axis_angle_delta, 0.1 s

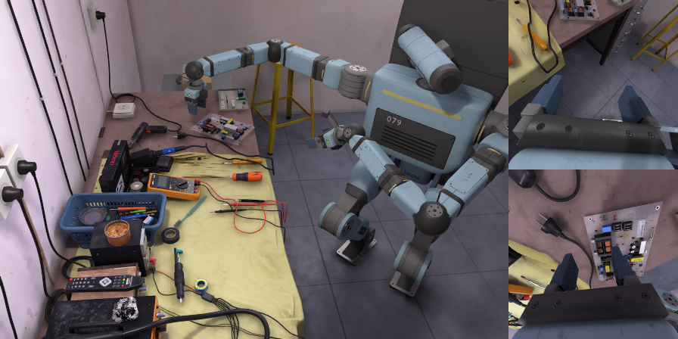R 392 -823 118, 0 0 -100, -98 -18 0, 56. L 263 -296 131, -9 -84 -53, -99 10 0, 90. Camera 1472 334 1065, -61 -47 -63, -63 78 2

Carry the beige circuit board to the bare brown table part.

right position: 0.6 -0.7 1.0; rotation: -0.90 0.26 -0.35 0.1
left position: 0.0 0.0 0.0
